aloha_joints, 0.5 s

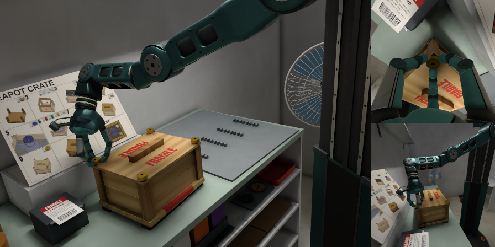R joints 48 58 28 39 -93 81, 502 -369 179, 0 0 -100, -63 -77 0, 25, tips 0 -22 154, 17 10 154, -18 11 154. Torso joints 837. Base. Camera 453 574 619, -23 -90 -37, -95 29 -11
[0.843, 1.014, 0.495, 0.686, -1.625, 1.410, 0.17, 0.000, -0.022, 0.154, 0.017, 0.010, 0.154, -0.018, 0.011, 0.154, 0.837, 0.000, 0.000, 0.000]

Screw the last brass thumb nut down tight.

[0.844, 1.016, 0.488, 0.686, -1.622, 1.407, 0.12, 0.000, 0.011, 0.134, -0.017, -0.010, 0.125, 0.018, -0.011, 0.125, 0.837, 0.000, 0.000, 0.000]
